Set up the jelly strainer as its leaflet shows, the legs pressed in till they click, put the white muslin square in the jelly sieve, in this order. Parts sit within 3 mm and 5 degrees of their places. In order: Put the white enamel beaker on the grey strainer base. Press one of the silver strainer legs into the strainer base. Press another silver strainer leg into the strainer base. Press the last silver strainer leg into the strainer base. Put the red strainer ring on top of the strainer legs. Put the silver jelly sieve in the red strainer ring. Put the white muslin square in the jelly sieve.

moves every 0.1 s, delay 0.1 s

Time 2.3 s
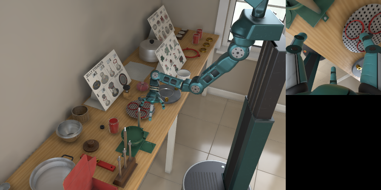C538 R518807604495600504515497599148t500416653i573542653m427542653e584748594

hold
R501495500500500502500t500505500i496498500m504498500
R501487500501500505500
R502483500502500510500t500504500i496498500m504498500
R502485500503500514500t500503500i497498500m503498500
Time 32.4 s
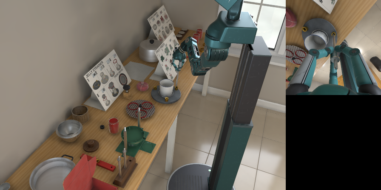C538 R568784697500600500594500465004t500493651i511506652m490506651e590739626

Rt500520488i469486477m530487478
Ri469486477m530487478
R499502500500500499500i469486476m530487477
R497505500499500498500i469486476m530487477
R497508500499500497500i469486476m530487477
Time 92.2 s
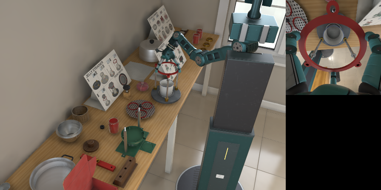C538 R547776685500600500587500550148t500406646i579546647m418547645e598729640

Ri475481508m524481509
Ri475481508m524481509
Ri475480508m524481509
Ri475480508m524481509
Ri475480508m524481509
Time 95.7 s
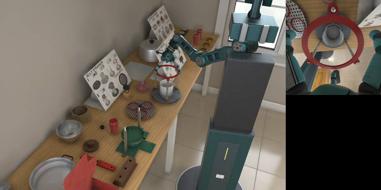C538 R547778686499600501587500549148t500397640i588551641m411551641e599729639

R500478500
R500488500
R500494500
hold
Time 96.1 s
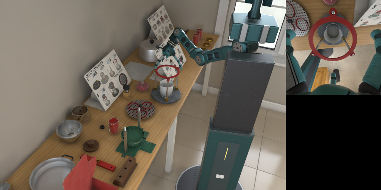C538 R547769686499600501587500549148t500397640i589551641m411552641e598728641

R500499500
hold
hold
R500491499501500501500t500503502i498499501m501499500
R501483499504500503500t500508506i494496505m506497504
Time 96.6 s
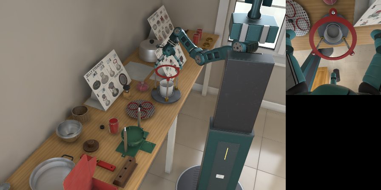C538 R547768686499600501587500549148t500397640i589551641m411552641e598727641

R502481499508500507500t500504503i496498503m504498503
R502483498511500509500t500505503i493496504m507496504
R502479498512500510500t500499500i499499501m501499501
R502474498512500510500t500502502i497498503m503498503
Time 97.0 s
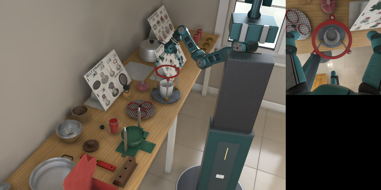C538 R547760685489599513587503550148t500404644i583548645m417548644e601732638

R501468499510500509500t500503502
R500465500508500507500t500505503i497498503m503498503
R500470501505500504500t500506503i492495504m508495504
R500478501t500514505i480489507m519489507
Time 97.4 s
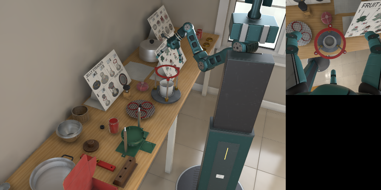C538 R547747685477594527586507550148t500407647i580546648m419547647e603736636

R500489500501500500500t500498499i499499500m501500500
R499496500t500498500i505503499m496502499
Rt500493498i511506496m490506496
Rm495503498
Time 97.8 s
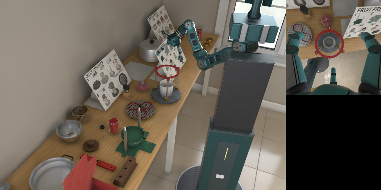C538 R547742686477593528586506551148t500409649i577545649m423545649e602734637

hold
B497500504
B493500512
B487500522
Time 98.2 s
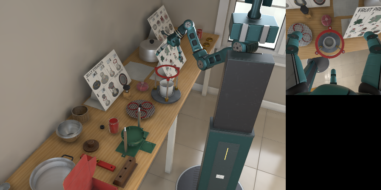C538 R546743685476593528586507551148t500407648i580546648m420546648e602734636

B482499531
B476499540
R498499497500499500500 B471499547
B467498554
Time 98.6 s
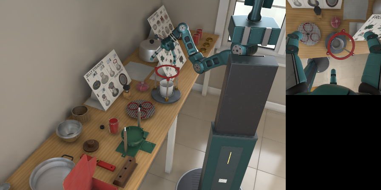C538 R534743668474593525580507559148t500407648i580546648m420546648e595734627

R500499498 B463498562
B459497567
B456497572
B453497577
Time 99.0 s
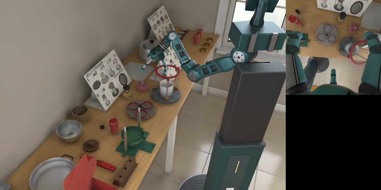C538 R512743626469593518565507575148t500407648i580546648m420546648e580734597

B451496579
R501499499 B450496583
B449496585
B448496584
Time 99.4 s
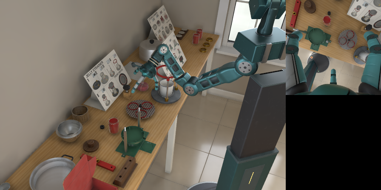C538 R500743581466593512548507587148t500407648i580546648m420546648e573734571

B448496585
B450496583
B451496581
B452496578
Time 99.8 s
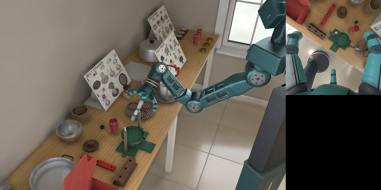C538 R498742526464593503525507596148t500407648i580546648m420546648e571734535

B455496573
B459497567
B462497561
R500500503 B466498555
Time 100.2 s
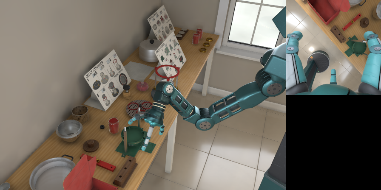C538 R508742481464593496505506600148t500407648i580546648m420546648e577734504

B470498548
B475498539
B480498532
R499501502 B486499523
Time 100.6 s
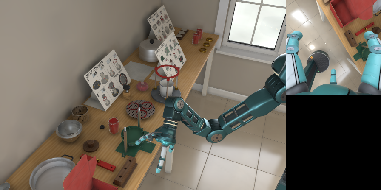C538 R519742453465593491491507599148t500407648i580546648m420546648e585734483

B491499515
R498501504
B503499504
B511499503
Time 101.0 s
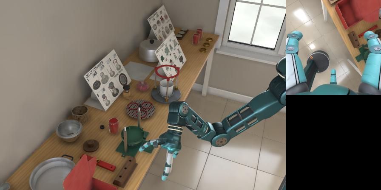C538 R522742447465593490488507599148t500407648i580546648m420546648e588734478

B519499506
B526499509
R498501501 B533500512
B540500513
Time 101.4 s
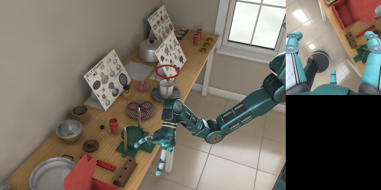C538 R514742453465593489488507599148t500407648i580546648m420546648e580734484

B547500512
B553501512
B558501514
B562501513
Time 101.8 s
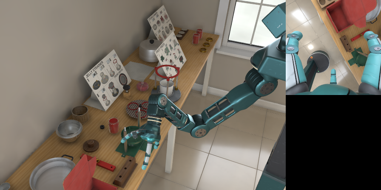C538 R500742460465593489486507599148t500407648i580546648m420546648e568734491

B567501513
B570502513
B573502513
B574502511
